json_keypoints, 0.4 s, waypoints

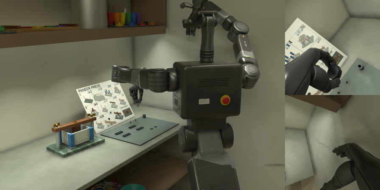R 566 -116 1408, 0 0 -100, 100 0 0, 96, tips 15 -12 123, 21 106 124, 4 106 125, -13 107 122, -28 104 102. L 654 215 968, 1 0 -100, -92 -39 -1, 34, tips 15 -23 124, 24 -72 125, 6 -72 125, -9 -41 58, -21 -41 52. Base. Camera -1399 559 1515, 96 -18 -24, -18 -98 -1
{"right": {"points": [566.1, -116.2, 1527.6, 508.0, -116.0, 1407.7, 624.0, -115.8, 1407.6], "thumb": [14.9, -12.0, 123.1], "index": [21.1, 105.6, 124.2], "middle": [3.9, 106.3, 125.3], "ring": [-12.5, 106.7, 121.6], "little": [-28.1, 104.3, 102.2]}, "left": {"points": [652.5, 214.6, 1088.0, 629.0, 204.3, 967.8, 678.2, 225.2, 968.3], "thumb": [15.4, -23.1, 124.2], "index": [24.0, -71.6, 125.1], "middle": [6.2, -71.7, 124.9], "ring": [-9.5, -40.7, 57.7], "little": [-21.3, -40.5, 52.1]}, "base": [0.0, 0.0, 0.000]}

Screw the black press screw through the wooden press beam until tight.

{"right": {"points": [566.1, -114.1, 1527.4, 508.1, -114.1, 1407.5, 624.1, -113.9, 1407.4]}, "left": {"points": [570.7, 312.5, 1123.7, 553.3, 304.2, 1003.7, 588.1, 321.6, 1003.8], "thumb": [17.2, -45.4, 118.1], "index": [22.7, -60.8, 122.9], "middle": [6.1, -60.9, 121.6], "ring": [-10.5, -41.7, 56.8], "little": [-21.0, -40.6, 51.9]}, "base": [-0.1, 0.2, 0.000]}
